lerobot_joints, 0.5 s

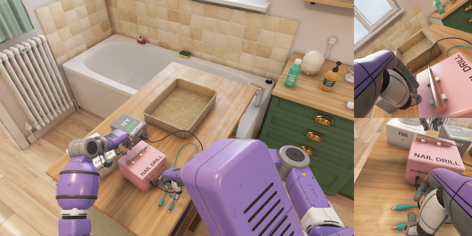R joints 116 23 -84 106 67 -65 71, 484 105 57, -26 28 -92, 91 40 -14, 13, tips 17 27 106, 17 67 108, 6 43 74, -10 41 66. L joints 103 43 -43 72 88 -69 -30, 675 217 136, 17 -19 -97, -66 71 -26, 12, tips 15 -34 124, 21 -60 125, 4 -60 125, -12 -61 122. Torso joints 313. Base. Camera 47 189 886, 69 -20 -70, -29 -96 -2
{"right_j1.pos": 116.3, "right_j2.pos": 22.6, "right_j3.pos": -83.6, "right_j4.pos": 106.2, "right_j5.pos": 66.7, "right_j6.pos": -65.0, "right_j7.pos": 70.6, "right_grip.pos": 14, "right_thumb_x.pos": 17.1, "right_thumb_y.pos": 26.8, "right_thumb_z.pos": 106.4, "right_index_x.pos": 17.2, "right_index_y.pos": 67.2, "right_index_z.pos": 108.0, "right_middle_x.pos": 6.5, "right_middle_y.pos": 43.4, "right_middle_z.pos": 73.7, "right_ring_x.pos": -10.2, "right_ring_y.pos": 40.6, "right_ring_z.pos": 66.1, "left_j1.pos": 102.6, "left_j2.pos": 42.8, "left_j3.pos": -42.6, "left_j4.pos": 71.9, "left_j5.pos": 88.4, "left_j6.pos": -68.6, "left_j7.pos": -29.6, "left_grip.pos": 12, "left_thumb_x.pos": 15.1, "left_thumb_y.pos": -33.6, "left_thumb_z.pos": 124.3, "left_index_x.pos": 21.4, "left_index_y.pos": -60.1, "left_index_z.pos": 125.0, "left_middle_x.pos": 4.1, "left_middle_y.pos": -60.2, "left_middle_z.pos": 125.5, "left_ring_x.pos": -12.5, "left_ring_y.pos": -61.2, "left_ring_z.pos": 121.8, "t1.pos": 313.3, "forward.pos": 0.0, "left.pos": 0.0, "turn_left.pos": 0.0}

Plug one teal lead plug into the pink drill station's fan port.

{"right_j1.pos": 112.8, "right_j2.pos": 26.0, "right_j3.pos": -82.6, "right_j4.pos": 104.9, "right_j5.pos": 76.6, "right_j6.pos": -55.0, "right_j7.pos": 42.3, "right_grip.pos": 14, "right_thumb_x.pos": 17.2, "right_thumb_y.pos": 27.0, "right_thumb_z.pos": 106.4, "right_index_x.pos": 17.1, "right_index_y.pos": 67.1, "right_index_z.pos": 108.0, "right_middle_x.pos": 5.7, "right_middle_y.pos": 43.5, "right_middle_z.pos": 74.2, "right_ring_x.pos": -10.2, "right_ring_y.pos": 40.6, "right_ring_z.pos": 66.2, "left_j1.pos": 102.6, "left_j2.pos": 42.8, "left_j3.pos": -42.7, "left_j4.pos": 71.9, "left_j5.pos": 88.4, "left_j6.pos": -68.6, "left_j7.pos": -29.6, "left_grip.pos": 13, "left_thumb_x.pos": 14.9, "left_thumb_y.pos": -33.4, "left_thumb_z.pos": 124.9, "left_index_x.pos": 21.4, "left_index_y.pos": -60.1, "left_index_z.pos": 125.0, "left_middle_x.pos": 4.1, "left_middle_y.pos": -60.2, "left_middle_z.pos": 125.8, "left_ring_x.pos": -12.5, "left_ring_y.pos": -61.1, "left_ring_z.pos": 121.8, "t1.pos": 313.2, "forward.pos": 0.0, "left.pos": 0.0, "turn_left.pos": 0.0}
